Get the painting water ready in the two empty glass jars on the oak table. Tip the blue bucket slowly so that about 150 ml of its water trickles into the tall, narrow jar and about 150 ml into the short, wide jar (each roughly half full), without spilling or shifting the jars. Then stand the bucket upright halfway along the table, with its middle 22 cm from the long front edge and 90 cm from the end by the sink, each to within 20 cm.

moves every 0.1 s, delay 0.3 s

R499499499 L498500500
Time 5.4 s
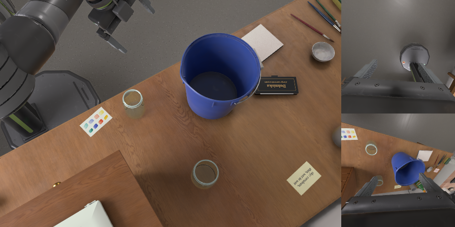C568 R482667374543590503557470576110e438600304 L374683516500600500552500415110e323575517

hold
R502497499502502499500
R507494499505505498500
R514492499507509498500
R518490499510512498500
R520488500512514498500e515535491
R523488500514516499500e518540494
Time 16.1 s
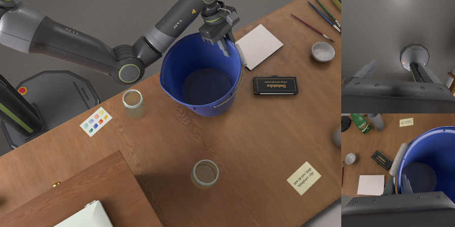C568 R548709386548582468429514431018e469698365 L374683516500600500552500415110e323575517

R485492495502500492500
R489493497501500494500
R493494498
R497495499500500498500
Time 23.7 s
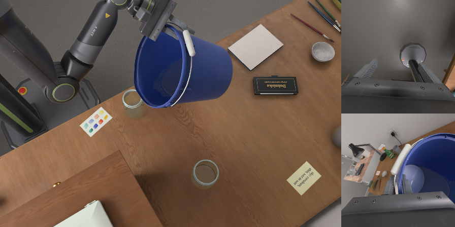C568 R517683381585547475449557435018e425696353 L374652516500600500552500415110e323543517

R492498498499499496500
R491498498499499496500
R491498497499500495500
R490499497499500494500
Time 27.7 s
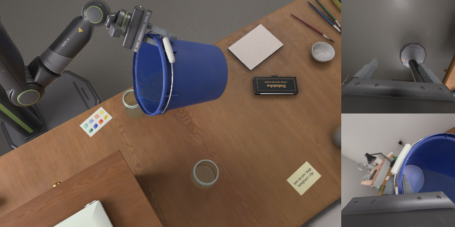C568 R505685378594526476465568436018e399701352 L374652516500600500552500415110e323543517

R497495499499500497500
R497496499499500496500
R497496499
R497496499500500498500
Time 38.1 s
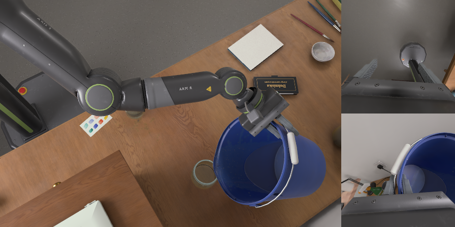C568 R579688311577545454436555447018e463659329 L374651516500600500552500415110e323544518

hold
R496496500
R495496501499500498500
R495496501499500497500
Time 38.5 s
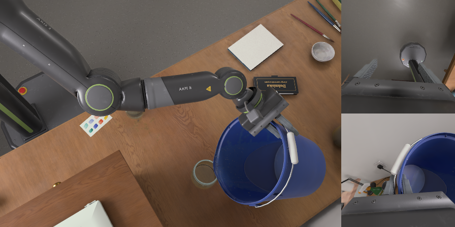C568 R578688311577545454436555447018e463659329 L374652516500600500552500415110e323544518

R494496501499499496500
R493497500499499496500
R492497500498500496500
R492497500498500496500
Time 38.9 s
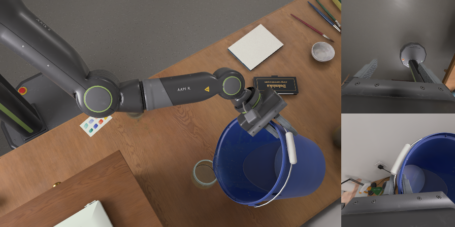C568 R578688311578543455437557447018e462660328 L374652516500600500552500415110e322544518

R492498501499500496500
R492498501499500495500
R491498501499500494500
R490499501499500494500
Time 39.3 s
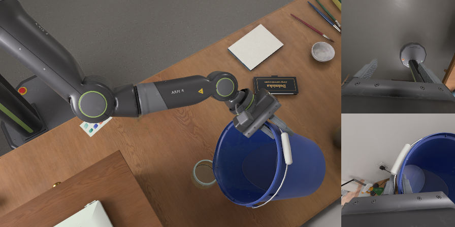C568 R575689311580539455440560446018e458662325 L374651516500600500552500415110e322544518

R490498500499500495500
R490499500499500495500
R490498500499500494500
R490499501499500494500
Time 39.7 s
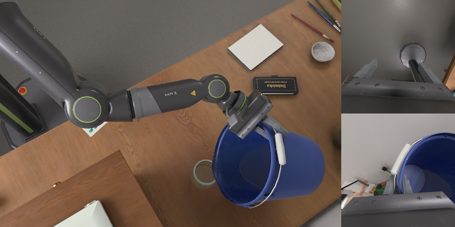C568 R573690311583533455445564446018e455664323 L374652516500600500552500415110e323544518

R491497500499500495500
R491496500499500496500
R492494500499500495500
R493495500499500495500
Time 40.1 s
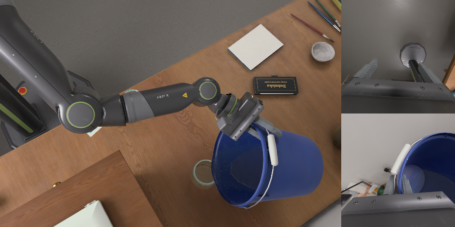C568 R569691311585527456450568446018e451666321 L374651516500600500552500415110e323544518

R494495501499500496500
R494494501498501497500
R494494500498500497500
R495494500499500496500
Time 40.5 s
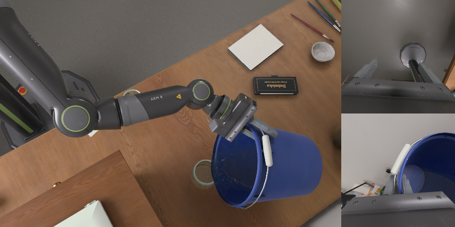C568 R567690311587523456454571447018e448667319 L374652516500600500552500415110e323544518

R496494500
R496495501
R496495501499500498500
R496495500498500497500
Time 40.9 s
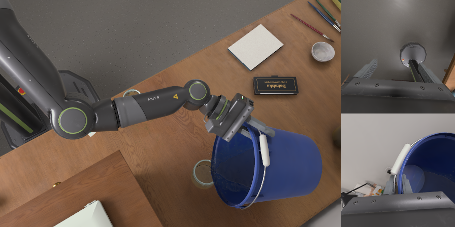C568 R565690311587520456456572447018e446668318 L374652516500600500552500415110e323544518

R497495500498500497500
R497496501
R497496501
R496495500499500498500
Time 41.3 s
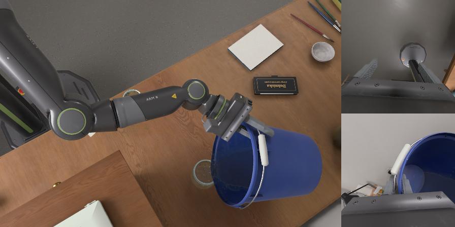C568 R564689311587519455457573447018e446668317 L374652516500600500552500415110e323544518

hold
hold
R497495501499500498500
R497495501499500497500
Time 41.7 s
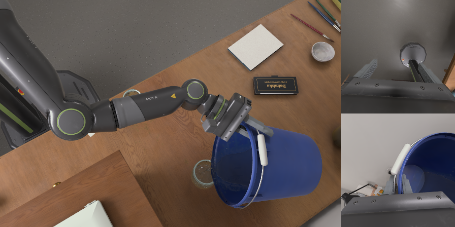C568 R564689311588519455457573447018e445668317 L374652516500600500552500415110e323544518

hold
hold
hold
R497495501
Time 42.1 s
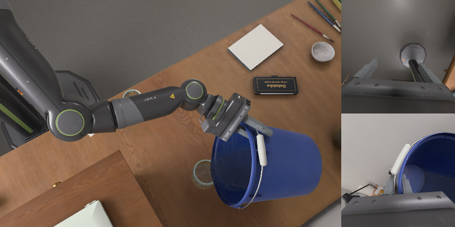C568 R564689311588517455458574447018e445668317 L374651516500600500552500415110e323544518

hold
hold
hold
R497496500499500498500
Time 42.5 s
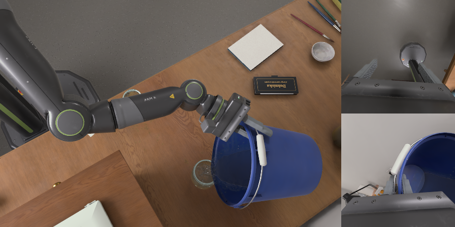C568 R563689311588518455458574447018e445668317 L374652516500600500552500415110e323544518

hold
hold
hold
hold
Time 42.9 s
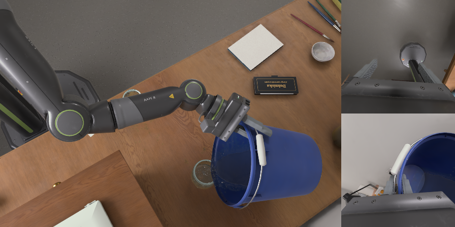C568 R563689311588517455459574447018e445668316 L374652516500600500552500415110e323544518

R498496501
hold
hold
hold
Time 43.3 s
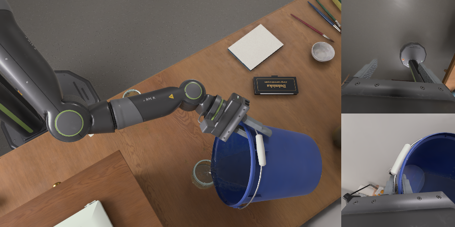C568 R563689311588517455459574447018e444668316 L374651516500600500552500415110e323544518

R497496501499500498500
R497495501
R496495500499500498500
R496495500499500497500
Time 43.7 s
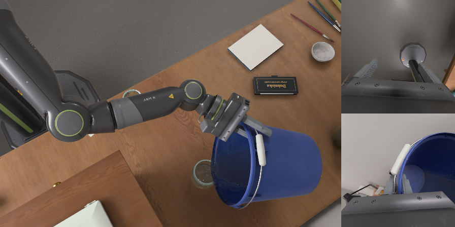C568 R563689311588517455459574447018e444668316 L374652516500600500552500415110e323544518

hold
R497496501
R496495500499500498500
hold
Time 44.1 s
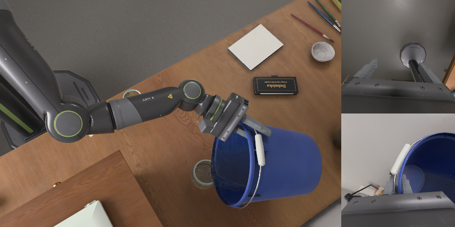C568 R562688311588516456460575447018e444668316 L374652516500600500552500415110e323544518

hold
R497495501499500498500
hold
R497496501
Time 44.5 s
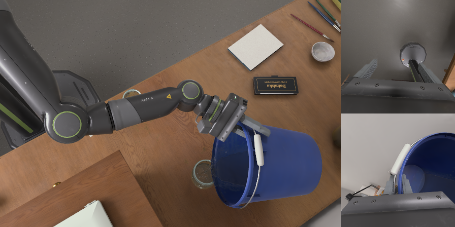C568 R562688311588515456461575447018e443668315 L374652516500600500552500415110e323544518

R497497501499500498500
hold
hold
R498496500
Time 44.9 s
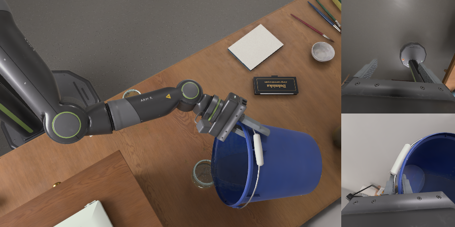C568 R562687311588515456461575447018e443668315 L374652516500600500552500415110e323544518

hold
hold
R499496501
R500497501499500500500
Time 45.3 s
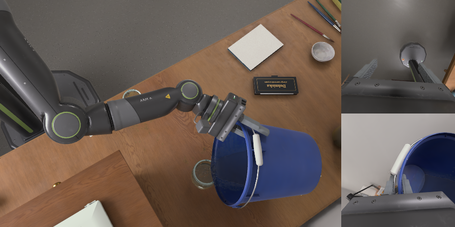C568 R561688311588514456461576447018e443668315 L374652516500600500552500415110e323544518

R502499501499500501500
R504500500499500502500
R507502501499500503500
R509502501499500505500
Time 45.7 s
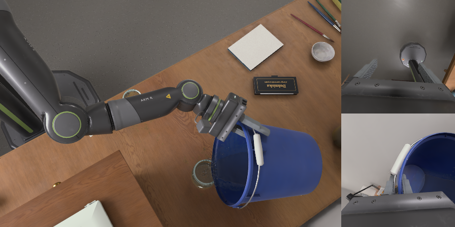C568 R562688311588515456461575447018e443668316 L374651516500600500552500415110e323544518

R510501501499500506500
R511498501499500506500
R512495501498500506500
R512493501498499507500
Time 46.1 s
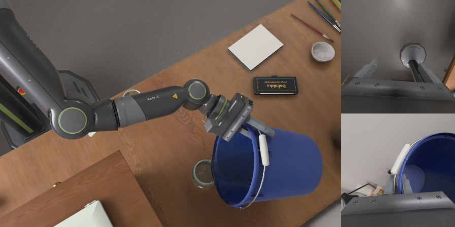C568 R566690311587522455455572447018e447668318 L374651516500600500552500415110e323544518

R511492501499499507500
R510492501499500506500
R509493501499500505500
R507494501499500505500
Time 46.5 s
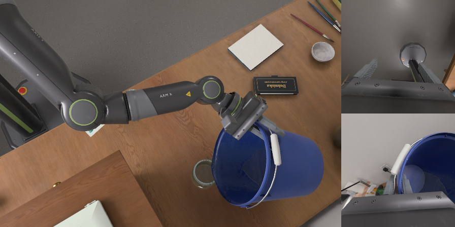C568 R572690311583533455446565446018e454665322 L374652516500600500552500415110e323544518

R505494501499500504500
R503494501499500502500
R501495500499500501500
R499496500499500501500
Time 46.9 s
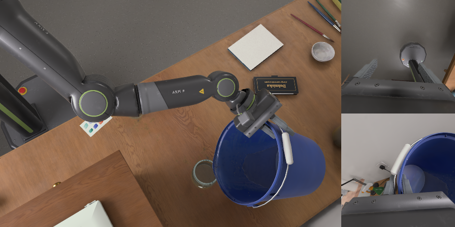C568 R577689311579542455439558446018e460661326 L374652516500600500552500415110e323544518

hold
R498497501499500500500
hold
hold
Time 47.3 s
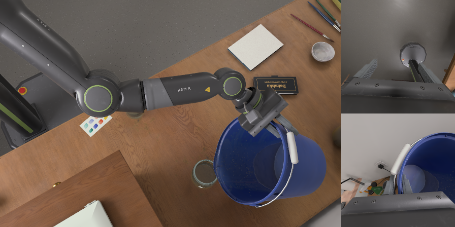C568 R578688311578545455437556446018e462659328 L374652516500600500552500415110e323544518

hold
hold
R497496500
hold
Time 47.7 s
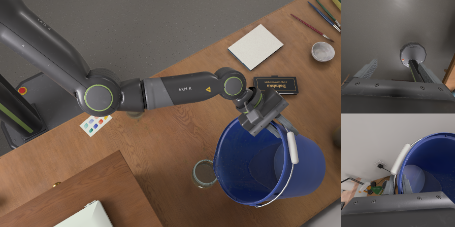C568 R578688312577545455437556446018e463659328 L374652516500600500552500415110e323544518

hold
hold
hold
hold
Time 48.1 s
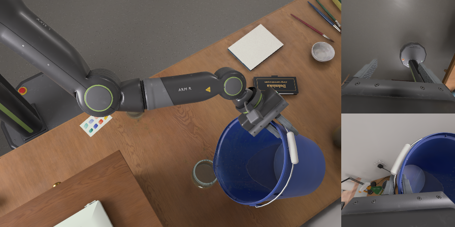C568 R578688312577545455437556446018e462659328 L374652516500600500552500415110e323544518

hold
hold
hold
hold
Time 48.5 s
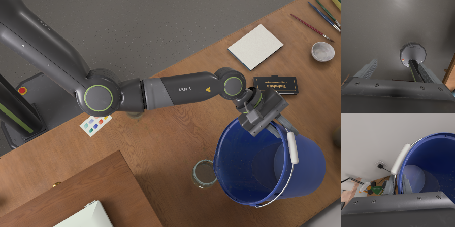C568 R578688311577545455437556446018e462659328 L374652516500600500552500415110e323544518

hold
hold
hold
hold
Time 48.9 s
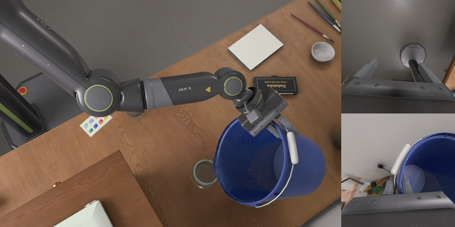C568 R578688311577545455437556446018e462659328 L374652516500600500552500415110e323544518

hold
hold
hold
hold
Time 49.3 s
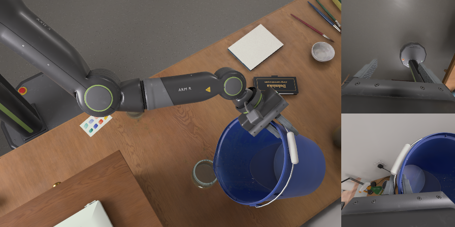C568 R578688311577545455437556446018e462659328 L374652516500600500552500415110e323544518

hold
R498496501499500500500
R497496503
R496494506499499500500
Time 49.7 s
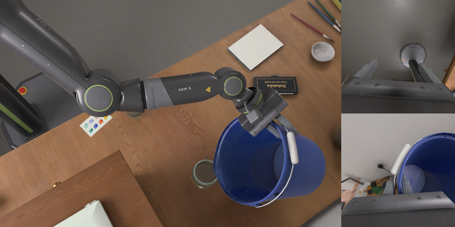C568 R578688311577545455437556446018e462659328 L374652516500600500552500415110e323544518

R494493511499498501500
R492491516499497502500
R490491522499496503500
R487490528498494504500
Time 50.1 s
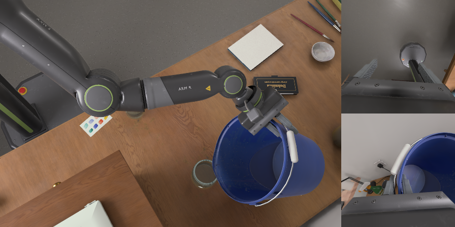C568 R578688313577546456436555446018e462659328 L374652516500600500552500415110e323544518

R484490533498493505500
R480491536498492506500
R475493539498491507500
R471495540497490508500
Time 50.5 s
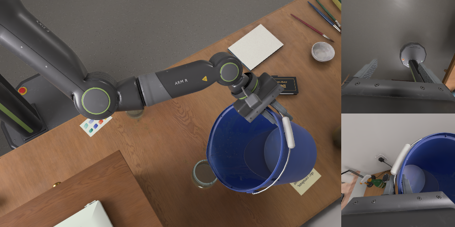C568 R574685322576551460436550442018e461660326 L374652516500600500552500415110e323544518

R467497539497489508500
R463500536497489508500
R460502533496490508500
R458505529496490509500
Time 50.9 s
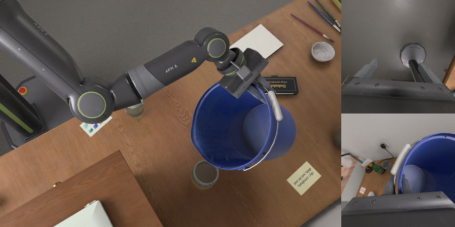C568 R564683338574560469438541433018e458662325 L374652516500600500552500415110e323544518

R458507525496490509500
R459510519496491507500
R461513515496492506500
R465515512496493506500
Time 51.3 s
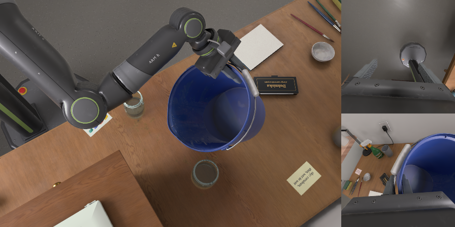C568 R548685353569569477444529422018e453666323 L374652516500600500552500415110e323544517

R470515509496494506500
R477515506497496504500
R483513504497498503500
R489510502498499502500
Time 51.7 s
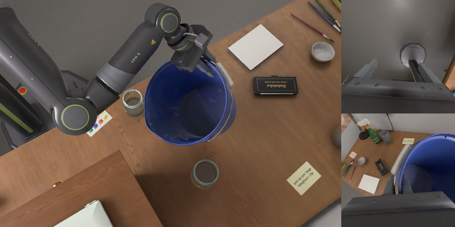C568 R532691359564575481452520415018e446671321 L374651516500600500552500415110e323544517

R493506501498499502500
R496502500
R497500500
hold
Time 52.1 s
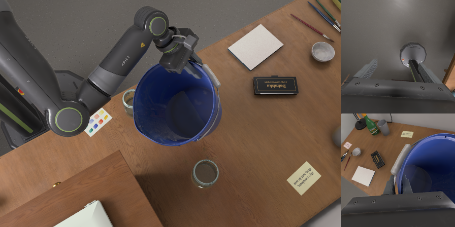C568 R524697361561577482455515412018e441676322 L374652516500600500552500415110e323544517

R498497500499500501500
hold
hold
hold
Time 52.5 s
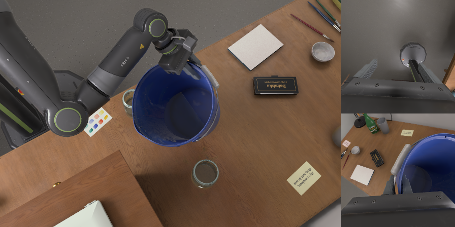C568 R524699361561577482455515412018e440676322 L374652516500600500552500415110e323544517

R498498500
R498499500
R498499499
R498499499
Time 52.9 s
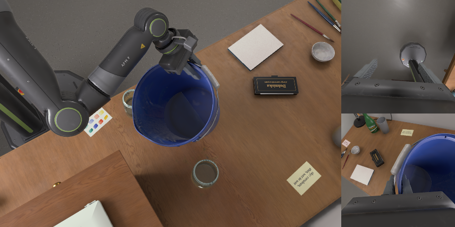C568 R524699361560578482455514412018e440676322 L374652516500600500552500415110e323544517

hold
hold
hold
R498499500
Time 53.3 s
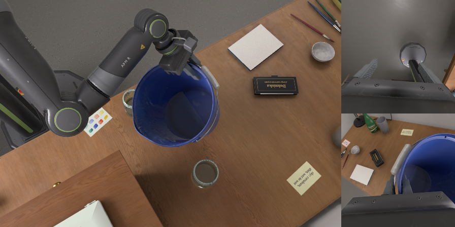C568 R524699361560578482455514412018e440676322 L374652516500600500552500415110e323544517

R499501501
R500504502498500501500
R501507503498500502500
R503510504497500503500
